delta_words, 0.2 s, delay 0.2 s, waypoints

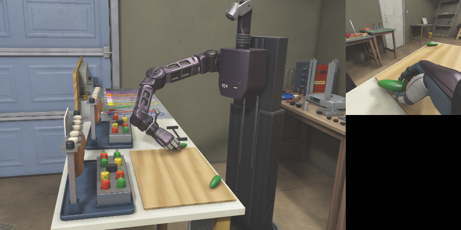R 24 508 1340, 54 75 39, 59 0 -81, 23, tips 12 20 105, 20 56 106, 5 54 106, -9 34 55, -18 33 50. Base. Camera 535, 1 27 96, 100 -2 0

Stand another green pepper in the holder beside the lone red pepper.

R left 1 up 23 away 1 cw 1 close 16t501509499i500495498m500500499r500500498l501500498 B500500500
